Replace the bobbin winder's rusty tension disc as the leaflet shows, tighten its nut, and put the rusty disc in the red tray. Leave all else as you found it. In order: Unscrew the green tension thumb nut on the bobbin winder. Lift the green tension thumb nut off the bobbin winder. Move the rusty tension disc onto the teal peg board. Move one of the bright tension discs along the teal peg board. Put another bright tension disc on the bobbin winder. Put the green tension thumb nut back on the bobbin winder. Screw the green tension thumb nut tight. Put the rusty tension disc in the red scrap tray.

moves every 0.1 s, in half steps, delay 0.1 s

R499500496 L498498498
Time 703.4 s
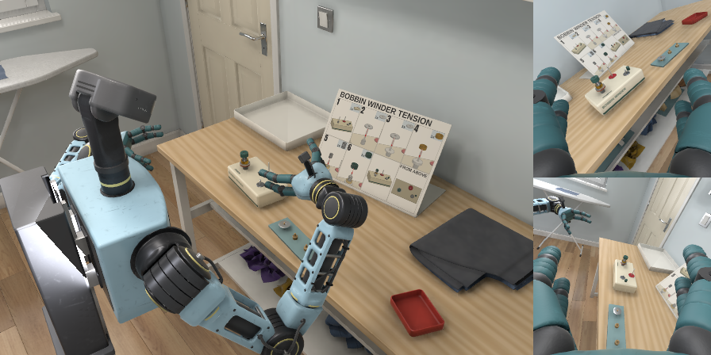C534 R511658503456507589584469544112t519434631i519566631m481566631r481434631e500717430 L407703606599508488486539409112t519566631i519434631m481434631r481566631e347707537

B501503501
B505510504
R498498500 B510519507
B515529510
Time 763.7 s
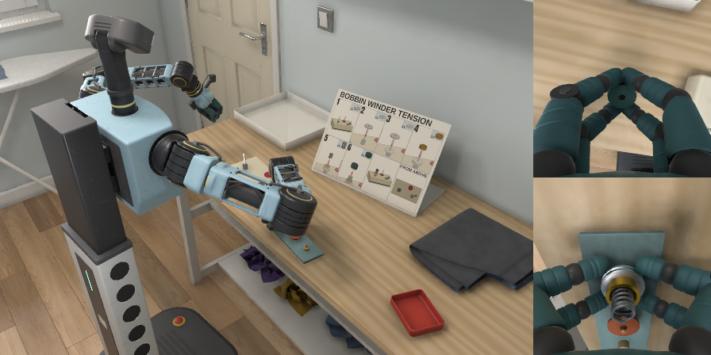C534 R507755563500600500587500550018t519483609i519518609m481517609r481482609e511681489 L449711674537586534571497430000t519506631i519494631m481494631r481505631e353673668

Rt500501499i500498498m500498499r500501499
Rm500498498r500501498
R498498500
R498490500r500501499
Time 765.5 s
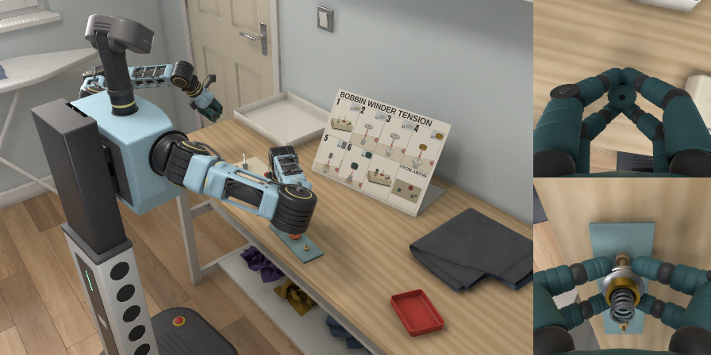C534 R507745563500600500587500549014t519485608i519516608m481515608r481485608e512678488 L449711674537586534571497430000t519506631i519494631m481494631r481505631e353673668

R480416540e518488543
R469412564
R460416583498500500500
R453426597
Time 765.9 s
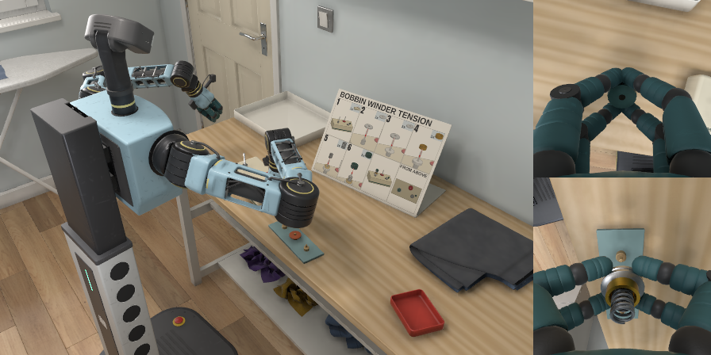C534 R504732569500600501587499549014t519485608i519516608m481515608r481485608e514676493 L449711674537586534571497430000t519506631i519494631m481494631r481505631e353673668

R448438602
R445452608
R445466612t500501499
R442480615e486496633
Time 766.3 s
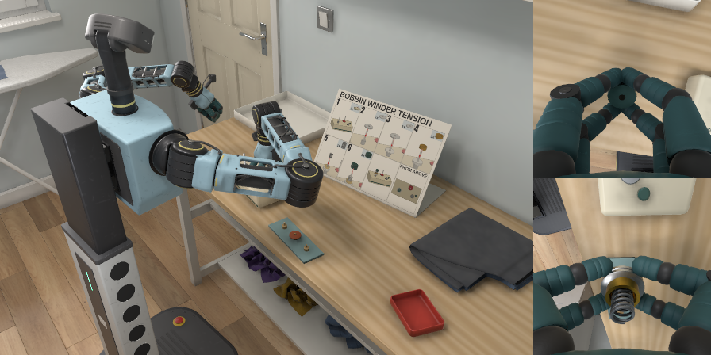C534 R496721587500600499587500549014t519485608i519516608m481515608r481485608e518677514 L449711674537586534571497430000t519506631i519494631m481494631r481505631e353673668

R442492617
R442498617
R442502617
R444502614
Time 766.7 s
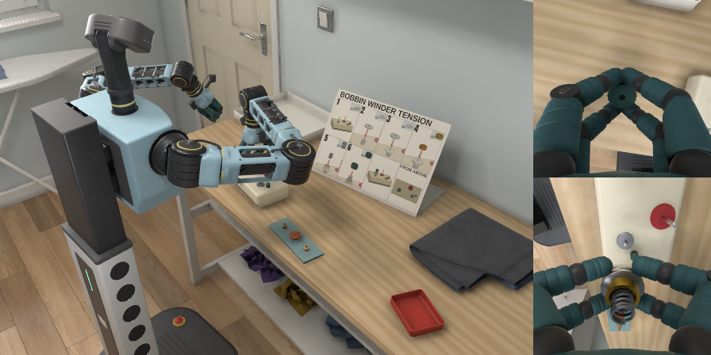C534 R487719607500600498587501549014t519485608i519516608m481515608r481485608e514677537 L449711674537586534571497430000t519506631i519494631m481494631r481505631e353673668

R447502608
R458502587
R469502562
R483500534
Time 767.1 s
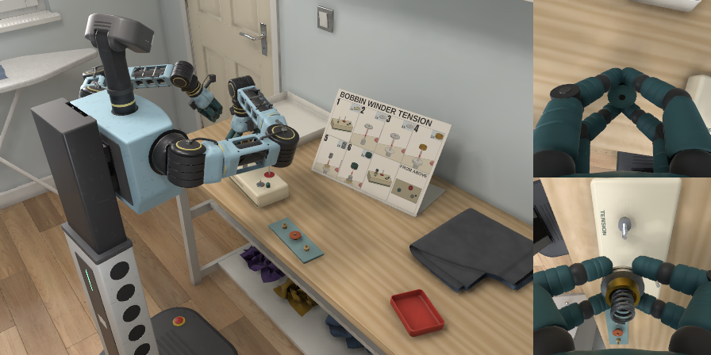C534 R477719626500600498587501549014t519485608i519516608m481515608r481485608e504676556 L449712675537586534571497430000t519506631i519494631m481494631r481505631e353673668

hold
hold
hold
hold
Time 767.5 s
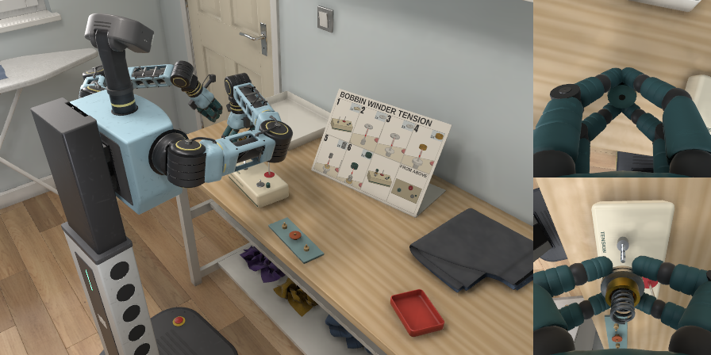C534 R475720631500600499587500549014t519485608i519516608m481515608r481485608e501675560 L449711674537586534571497430000t519506631i519494631m481494631r481505631e353673668

Rm500498498
hold
hold
R503498496m500498499
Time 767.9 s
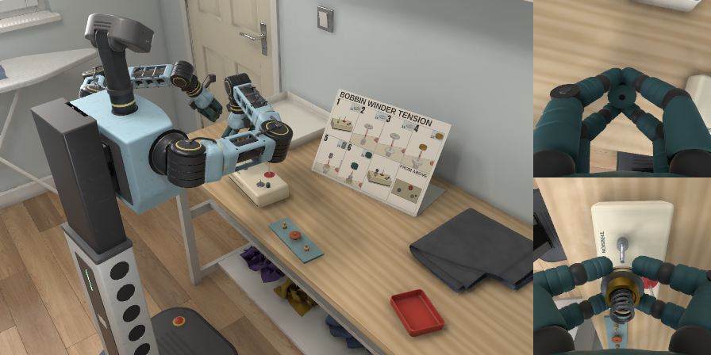C534 R475720631500600500587500549014t519485608i519516608m481515608r481485608e501675560 L449711675537586534571497430000t519506631i519494631m481494631r481505631e353673668

hold
hold
R501500496
hold
hold
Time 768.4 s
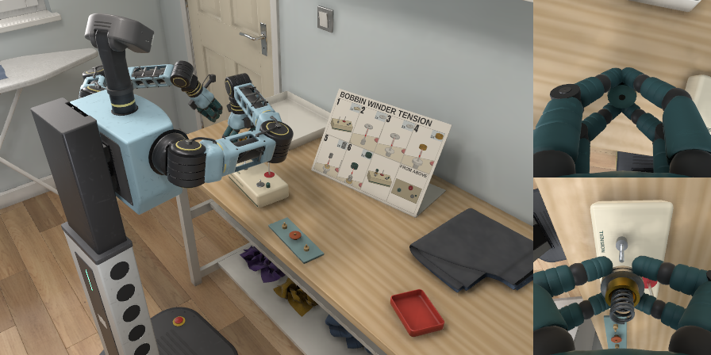C534 R475720631500600500587500549014t519485608i519516608m481515608r481485608e501675559 L449711675537586534571497430000t519506631i519494631m481494631r481505631e353673668

hold
R501514496500498500500
R499530496
R499544496
R499546496e499518496
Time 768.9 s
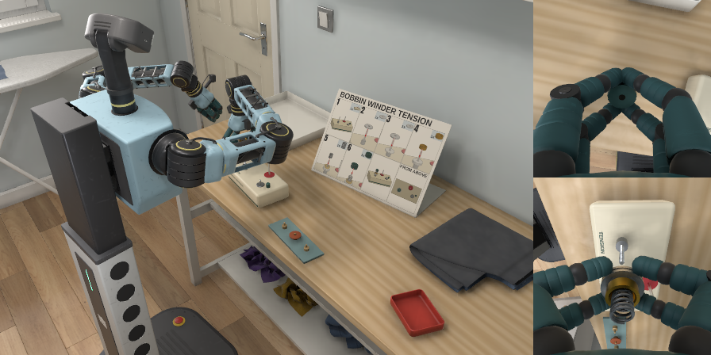C534 R476722630500600500587500550014t519485608i519516608m481515608r481485608e501677559 L449711674537586534571497430000t519506631i519494631m481494631r481505631e353673668

R501538496e501512494
R501530496e501508496
R501526496
R500528498
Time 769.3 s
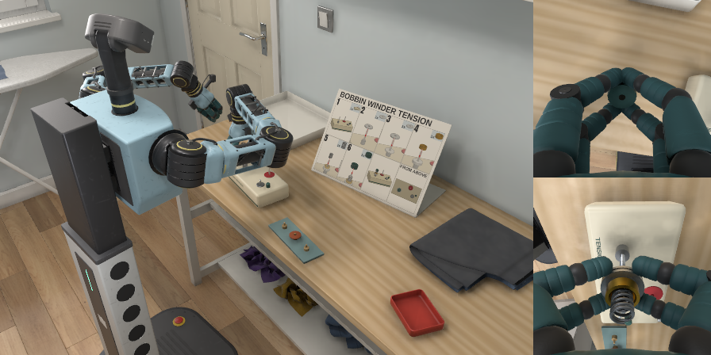C534 R475729630500600499586500550014t519485608i519516608m481515608r481485608e501679558 L449711675537586534571497430000t519506631i519494631m481494631r481505631e353673668

R500536498
R500544498
R498546498
R499540496502500500500
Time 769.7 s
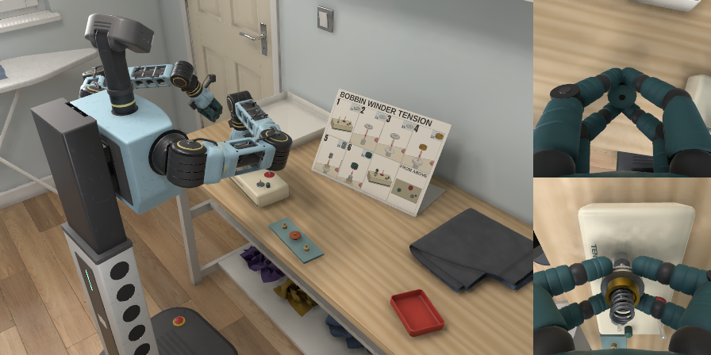C534 R476736630500600499586500550014t519485608i519516608m481515608r481485608e501682558 L449711674537586534571497430000t519506631i519494631m481494631r481505631e353673668

R499526496
hold
hold
hold
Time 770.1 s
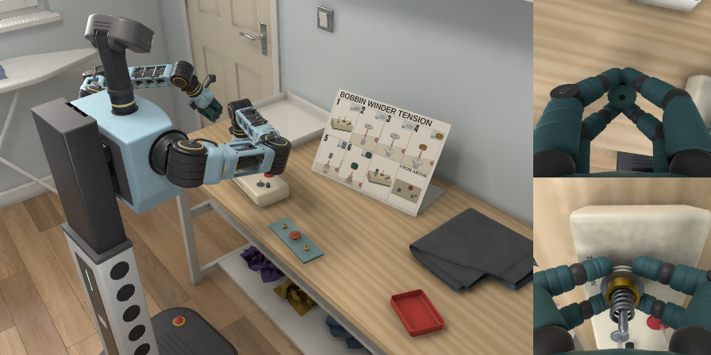C534 R475741630500600500586500550014t519485608i519516608m481515608r481485608e500684558 L449711674537586534571497430000t519506631i519494631m481494631r481505631e353673668

R500498498
hold
Ri500499500m500499500r500501500
Rt500499500i500499500m500499500r500499500
Rt500498500i500502500m500502500r500498500
Rt500496500i500504500m500503500r500496500
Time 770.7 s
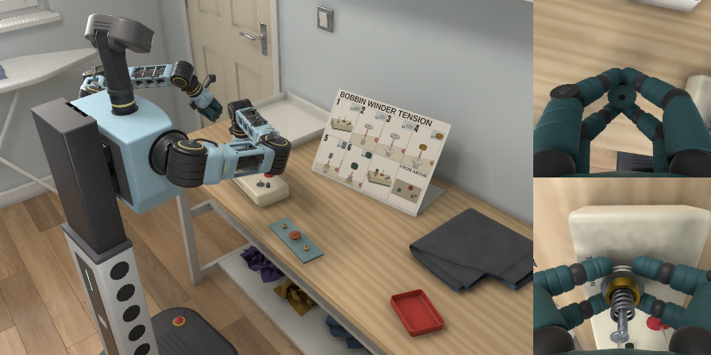C534 R475741630500600500586500550015t519484608i519516609m481516608r481484608e500684558 L449711674537586534571497430000t519506631i519494631m481494631r481505631e353673668

hold
Rr500498500
Rm500502500
hold
Rt500499500r500499500
Rt500499501r500499501
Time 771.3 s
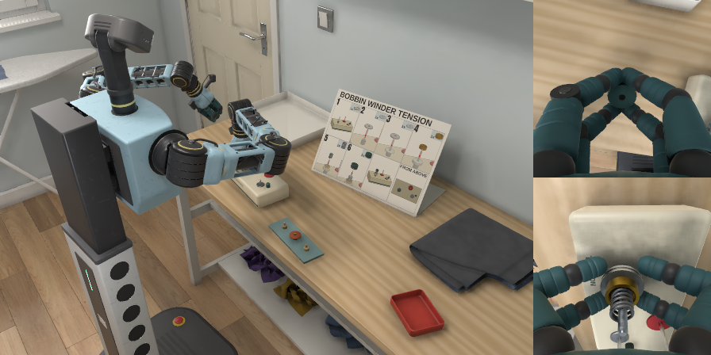C534 R475741630500600500586500550023t519481608i519520609m481519609r481481608e500684558 L449711674537586534571497430000t519506631i519494631m481494631r481505631e353673668

R500488498
R500468498
R500440498
R500412498
R506400485 L506496489498500502500
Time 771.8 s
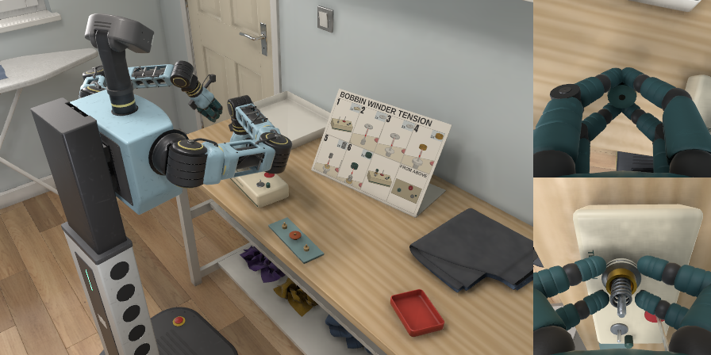C534 R476737630500600500587500550024t519480609i519520609m481520609r481480609e501683558 L449711675537586534571497430000t519506631i519494631m481494631r481505631e353673668

R518402460502500498500e534456472 L513496476495500505500
R535426424505500497500 L529494453490500513500
R553458390507500495500 L544492427485500518500
R565484365507500493500m500500501 L557490407481498524500
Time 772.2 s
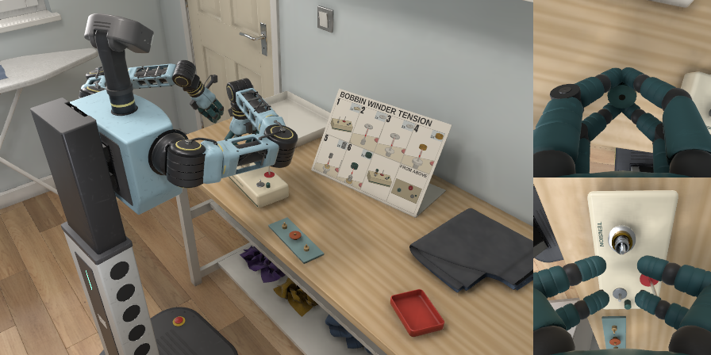C534 R478721625501600502586498550024t519480609i519520609m481520609r481480609e506676553 L451711671535588531571497430000t519506631i519494631m481494631r481505631e358674669

R568498354507500493500 L565488394476498527500
R567504352505502493500 L568488388474498529500e647500486
R567506352505502493500 L568488386474500529500
R566508354505500493500 L568488388476500527500
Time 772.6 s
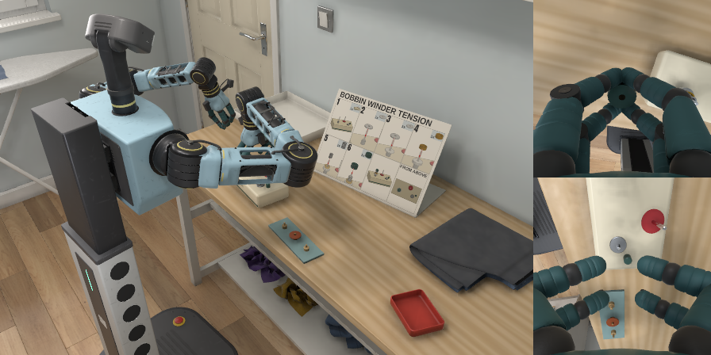C534 R490719602506600508586491550024t519480609i519520609m481520609r481480609e516677529 L461710654521596519572498431000t519506631i519494631m481494631r481505631e380676669

R566514354503500494500 L563490391476500525500e625482456
R564522357 L555490409479498521500e600472459
R561534363494500499500 L540494431483498518500e571472467
R558544373492500503500 L524496457e545476478
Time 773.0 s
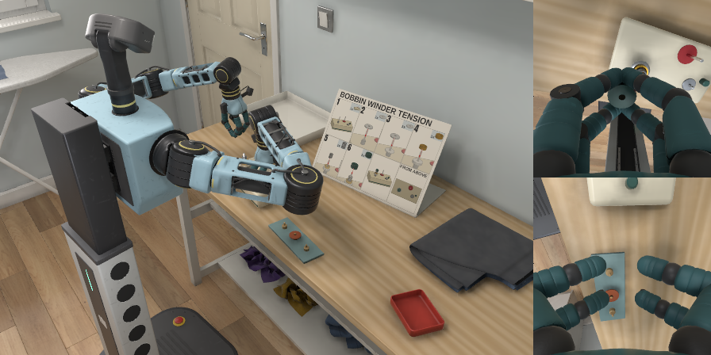C534 R502721578509599512586486549024t519480609i519520609m481520609r481480609e516674498 L472708636505600505573500431000t519506631i519494631m481494631r481505631e402673663

R554550382487500504500 L511498479495500503500
R546548399487502504500
R535538422489502505500 L498498500
R523524449
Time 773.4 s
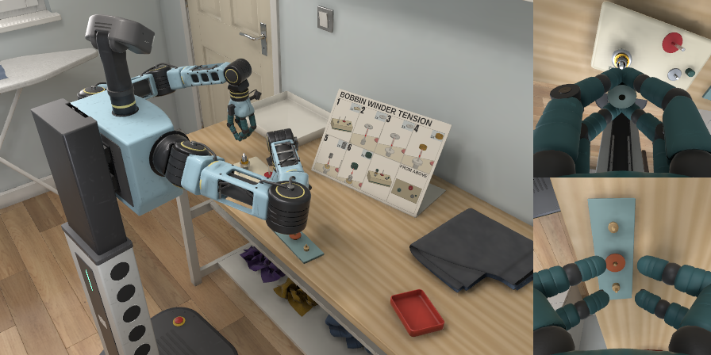C534 R512729557507600507586490550024t519480609i519520609m481520609r481480609e507669477 L476708630500600501573501432000t519506631i519494631m481494631r481505631e408670660

R512512473496500501500
hold
hold
hold
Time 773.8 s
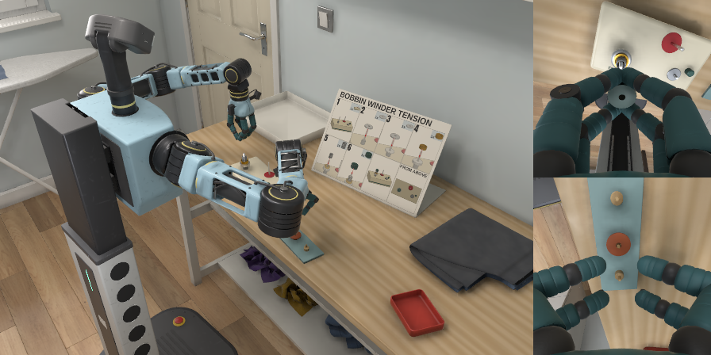C534 R515732550506600504587493550024t519480609i519520609m481520609r481480609e504667473 L476708630500600500573500432000t519506631i519494631m481494631r481505631e407670660

hold
hold
R496498501
R494498503
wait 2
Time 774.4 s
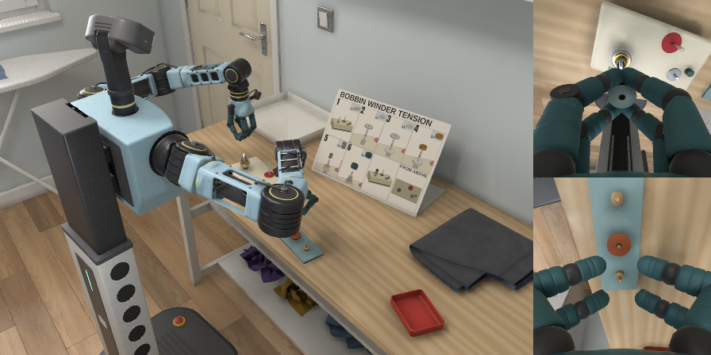C534 R515732551506600503587493550024t519480609i519520609m481520609r481480609e505667473 L476708630500600500573500432000t519506631i519494631m481494631r481505631e407670660

hold
L496520499498500500500
L496542501
L494564501498502500500
L494572503
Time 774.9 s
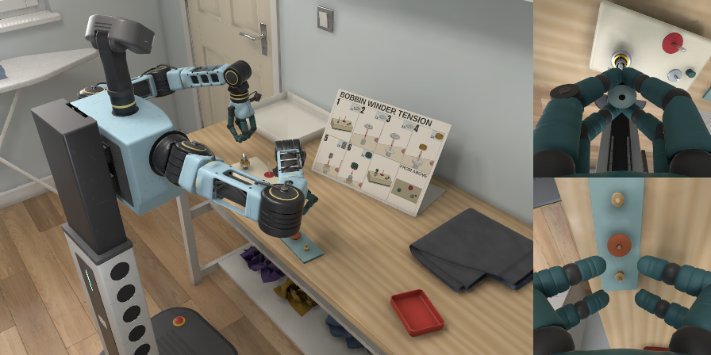C534 R514732551506600503587493550024t519480609i519520609m481520609r481480609e505667473 L476711630500600500573500432000t519506631i519494631m481494631r481505631e407672660

L496564501500502500500
L496548499
R498498500 L496534499
L498526500500508500500
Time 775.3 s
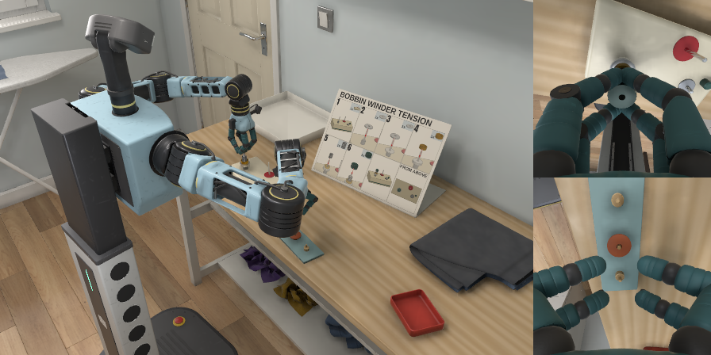C534 R514732551506600503587493550024t519480609i519520609m481520609r481480609e505667473 L475722630499600499572500431000t519506631i519494631m481494631r481505631e405677660

L498516500500550500500
L498508500500596500500e500490502
L496502499500630498500e499484504
L496500499498644498500r500489495
